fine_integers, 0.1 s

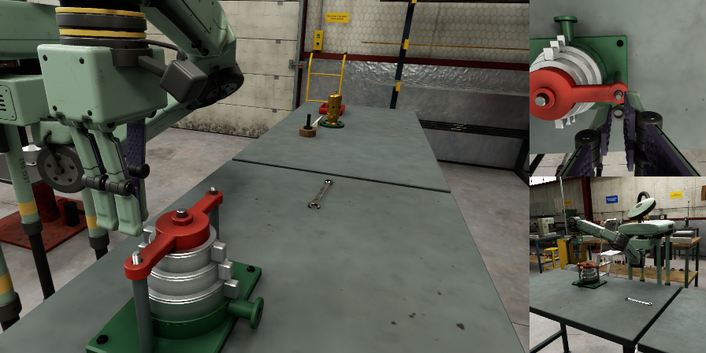R 587 -296 200, 0 0 -100, -7 -100 0, 11. Base. Camera 790 -538 359, -25 89 -38, 96 28 4
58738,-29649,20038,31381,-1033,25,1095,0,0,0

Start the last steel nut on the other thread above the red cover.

58938,-29655,19638,31380,-1040,34,0,-2,-3,-1
